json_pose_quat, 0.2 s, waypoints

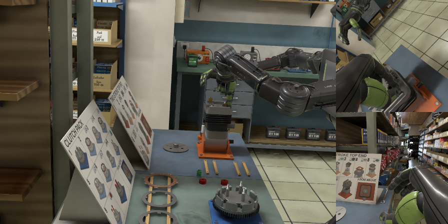R 538 -321 215, 48 62 -62, 86 -17 49, 47, tips 15 16 124, 21 78 126, 4 78 126, -13 78 122, -28 80 109. L 494 27 223, -1 1 -100, 25 97 0, 0, tips 19 -41 122, 20 -47 123, 6 -44 64, -10 -41 58, -22 -40 53. Base. Camera 735 1590 611, 0 -96 -27, -100 -1 5
{"right": {"position": [0.538, -0.321, 0.215], "rotation": [0.051, -0.630, -0.644, -0.432], "gripper": 0.047, "thumb": [0.015, 0.016, 0.124], "index": [0.021, 0.078, 0.126], "middle": [0.004, 0.078, 0.126], "ring": [-0.013, 0.078, 0.122], "little": [-0.028, 0.080, 0.109]}, "left": {"position": [0.494, 0.027, 0.223], "rotation": [0.004, -0.126, -0.992, -0.002], "gripper": 0.000, "thumb": [0.019, -0.041, 0.122], "index": [0.020, -0.047, 0.123], "middle": [0.006, -0.044, 0.064], "ring": [-0.010, -0.041, 0.058], "little": [-0.022, -0.040, 0.053]}, "base": [0.000, 0.000, 0.000]}

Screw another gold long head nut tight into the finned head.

{"right": {"rotation": [0.052, -0.630, -0.644, -0.431], "index": [0.021, 0.077, 0.126]}, "left": {"position": [0.499, 0.026, 0.224], "rotation": [0.000, -0.151, -0.989, 0.001], "gripper": 0.005, "thumb": [0.015, -0.031, 0.124], "index": [0.016, -0.062, 0.125], "middle": [0.006, -0.045, 0.073], "ring": [-0.010, -0.040, 0.064], "little": [-0.021, -0.039, 0.058]}}
